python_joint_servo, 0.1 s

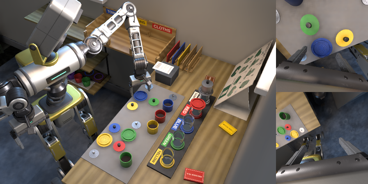R joints 118 64 -83 129 -59 106 -109, 287 -227 349, 0 0 -100, 0 -100 0, 110. L joints 47 108 -89 132 70 -52 7, 199 411 56, 0 0 -100, -41 -91 0, 97. Torso joints 463. Base. Camera 994 -350 1209, -50 47 -73, 69 72 -2
right.servo_j([2.054, 1.113, -1.445, 2.258, -1.034, 1.849, -1.906])
right.gripper.move(0.110)
left.servo_j([0.816, 1.881, -1.548, 2.307, 1.219, -0.913, 0.130])
left.gripper.move(0.097)
torso.move(0.463)
base.move(0.000, 0.000, 0.000)

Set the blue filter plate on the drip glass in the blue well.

right.servo_j([2.054, 1.112, -1.446, 2.257, -1.034, 1.849, -1.905])
left.servo_j([0.803, 1.855, -1.567, 2.286, 1.190, -0.891, 0.148])
